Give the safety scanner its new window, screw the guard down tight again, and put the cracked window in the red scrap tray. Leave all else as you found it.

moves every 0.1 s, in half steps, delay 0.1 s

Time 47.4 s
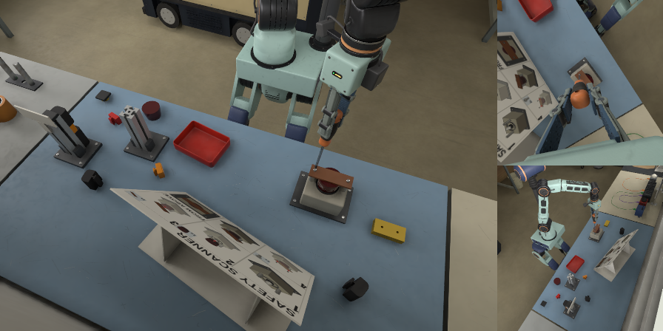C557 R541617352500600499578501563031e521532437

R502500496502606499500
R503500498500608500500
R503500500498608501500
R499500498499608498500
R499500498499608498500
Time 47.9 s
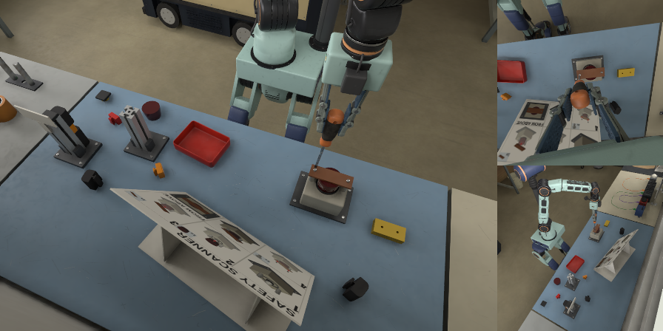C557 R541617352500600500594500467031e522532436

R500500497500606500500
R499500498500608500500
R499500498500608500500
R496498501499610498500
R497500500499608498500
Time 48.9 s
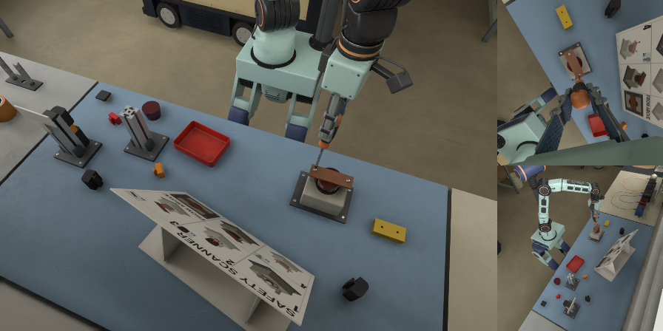C557 R540618351500600500446500416031e524532437

R499512498500500500500
R500508500
hold
hold
R502506499501456502500
R502506499501410502500
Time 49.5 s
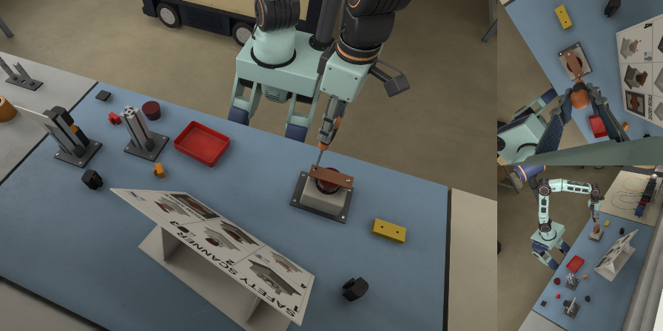C557 R540620351500600500446500416031e525532436

R500506500500392500500
R501506502500390500500
R503506500501392502500
R502506499501392502500
R500506503500390500500
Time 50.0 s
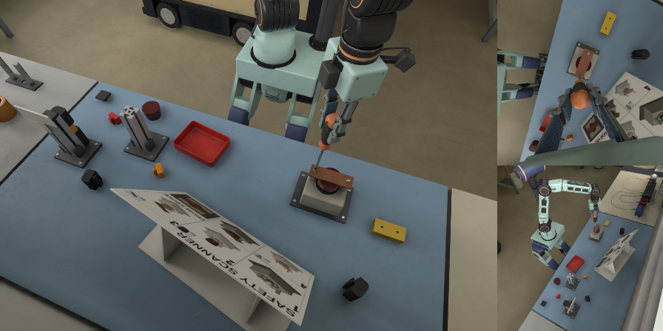C557 R541620351500600500535500406031e524532436

R498506504500390500500
R501506502501390502500
R498506501501390502500
R498506501501392502500
R498506501501390502500
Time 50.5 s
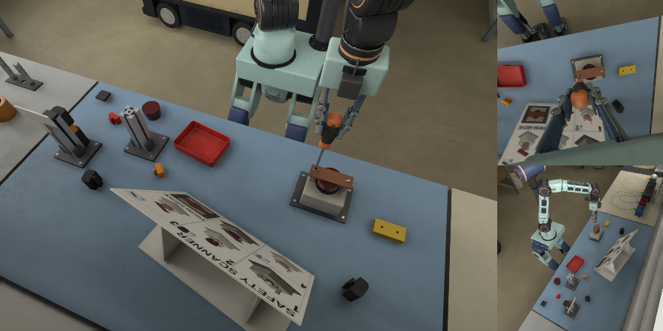C557 R541620352500600500598500481031e522532436

R498506504500390503500
R498506504500392503500
R496506501501390502500
R494506499501390502500
R494506499501392502500
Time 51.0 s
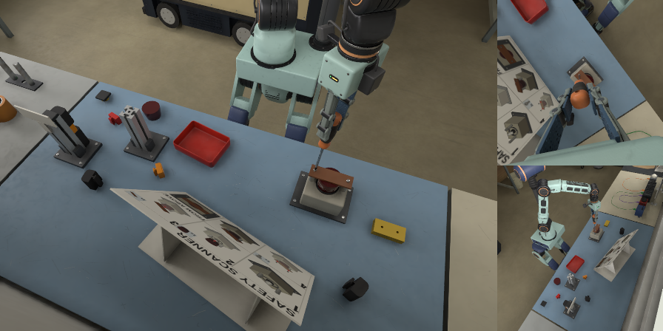C557 R541620352500600499567500574031e521532437

R497506500500392503500
R497506500500392503500
R497506500500392503500
R499506498500392503500
R498506497500390503500
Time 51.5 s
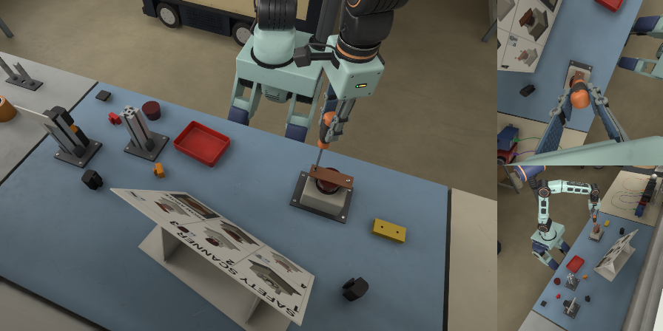C557 R540620352501600500473500596031e520532436

R496506495501390502500
R495504497500398500500
R498494501498436501500
R501484502498484501500
R498482501500542500500
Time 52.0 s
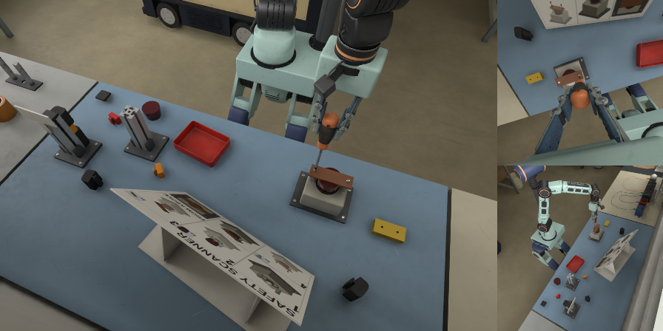C557 R540619352500600500409500541031e519532436

R500492500500586500500
R503498500500606500500
R504500502500608500500
R501500504499610498500
R503500500500610500500
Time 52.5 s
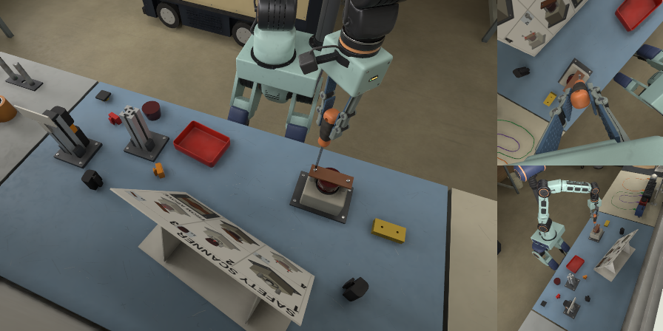C557 R540617352500600500459500591031e520532437

R503498500500610500500
R502500499500608500500
R501500502499610498500
R500500500499612498500
R503500498500608500500
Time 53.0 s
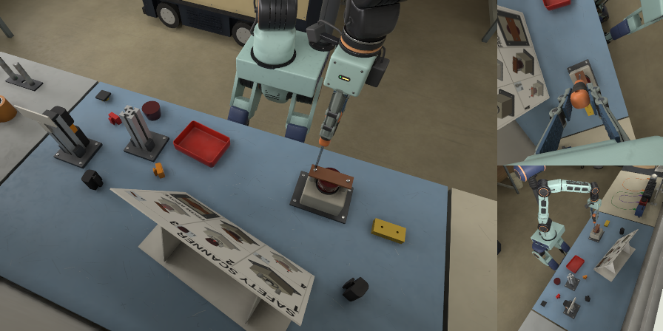C557 R540617352500600500558500581031e521532437

R502500496502608499500
R500500500499612498500
R500500500499610498500
R503498498500610500500
R500500497500602500500
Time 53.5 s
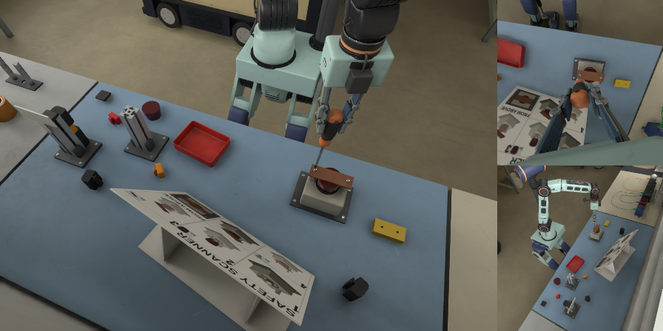C557 R541617352500600500600500492031e522532437

R499506498500564500500
R500510500
R502514499500504500500
R500514500
hold
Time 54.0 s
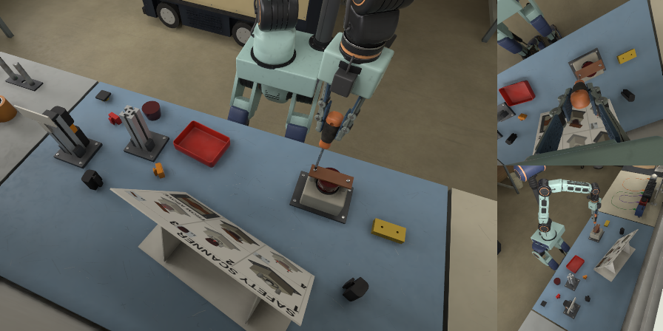C557 R541619352500600500584500446031e522532436

hold
hold
R498504501500456500500
R497504502500412500500
R500504500501396502500
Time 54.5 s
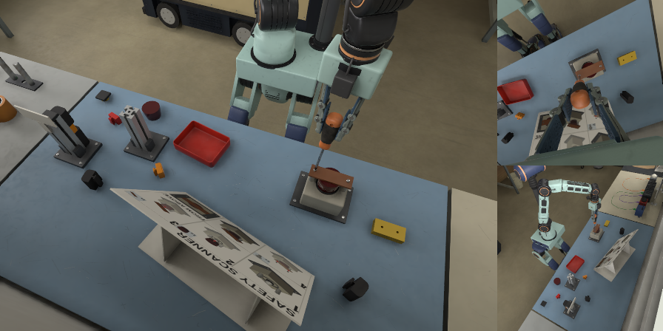C557 R541620352500600500590500457031e522532436

R500504503500396503500
R500504503500394503500
R495504504500396500500
R496504501501394502500
R497504500501394502500
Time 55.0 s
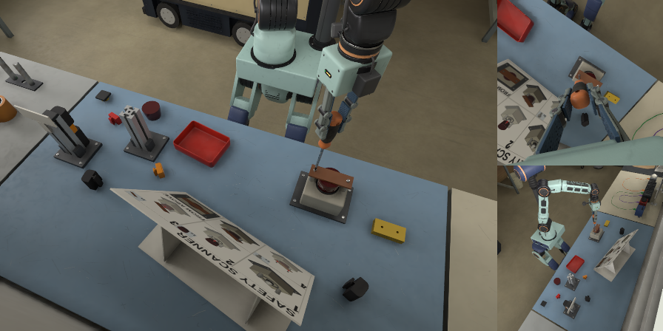C557 R541620352501600499587500550031e521532437

R497504502500394503500
R497504502500394503500
R497504500500396503500
R495504497501394502500
R496504498501394502500
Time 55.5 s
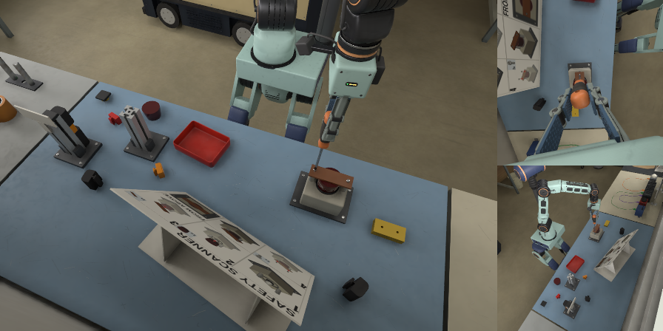C557 R540620353500600499507501600031e520532437

R499504498500396503500
R499504498500396503500
R498504497501396502500e503500498
R496504498500394500500
R498504501498400501500
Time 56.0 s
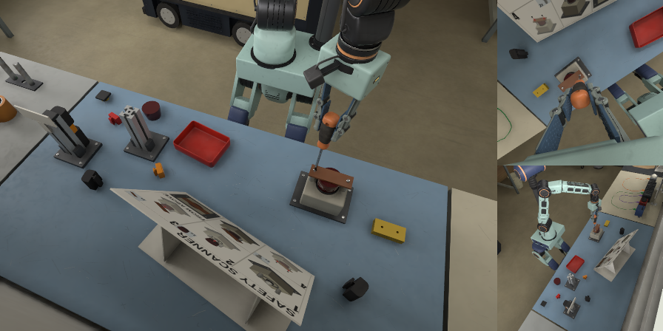C557 R540620352500600500421500561031e519532436

R498504501498436501500
R500504497501478502500
hold
hold
R500488500
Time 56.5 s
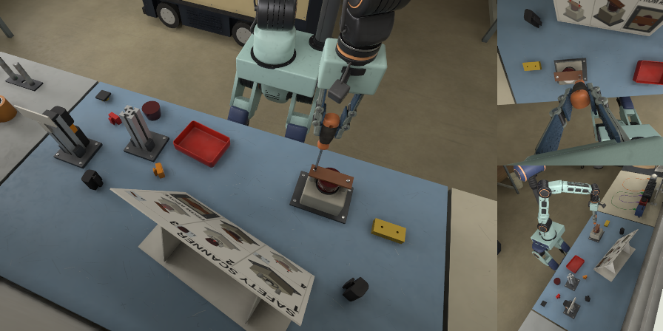C557 R540620352500600500402500519031e519532435

R499474498500506500500
R500478500500544500500
R506492501500586500500
R510500500500604500500
R513500497500610500500
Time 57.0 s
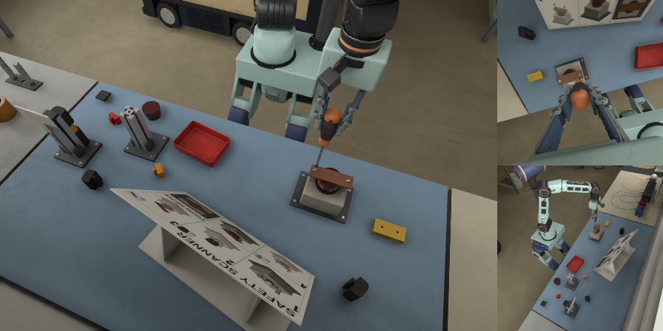C557 R540616352500600500413500549031e519532436

R518500496500608500500
R521500494500610500500
R521500494499610498500
R524500491499610498500
R527500492499610498500
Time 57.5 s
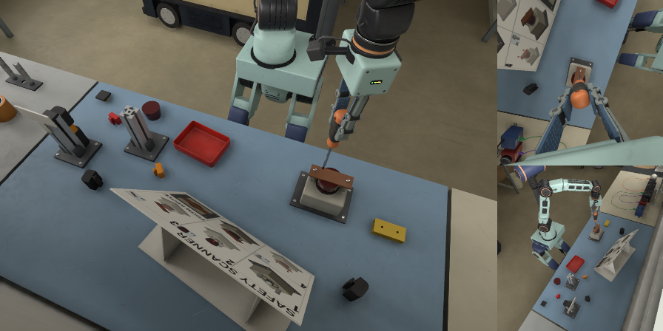C557 R545616350500600500498500600031e521532434

R530502489500610500500
R530500489500608500500
R529500488500610500500
R527500489499610498500
R526502487499608498500
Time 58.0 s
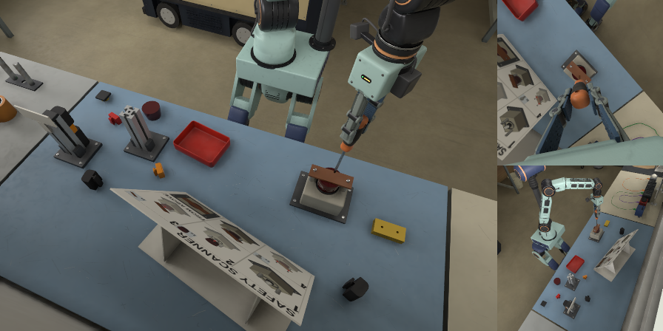C557 R553616348499600500585500553031e525534430

R524500489499610498500
R521502491499608498500
R518500491499610498500
R517500492499610498500
R514500492500608500500
